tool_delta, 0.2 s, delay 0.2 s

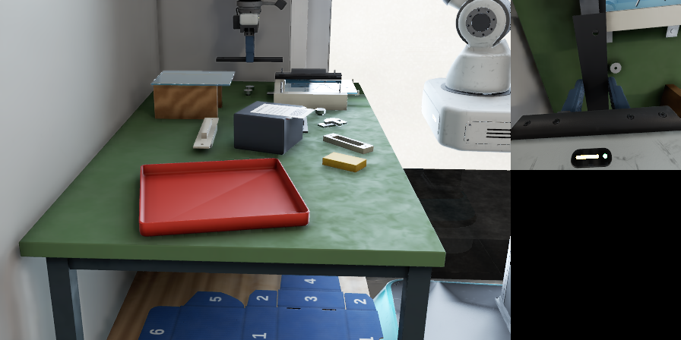R -14 304 1746, 1 100 0, -4 0 -100, 36. Base. Camera 402, 0 34 94, 100 0 0

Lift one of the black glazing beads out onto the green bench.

R450446555501499500495
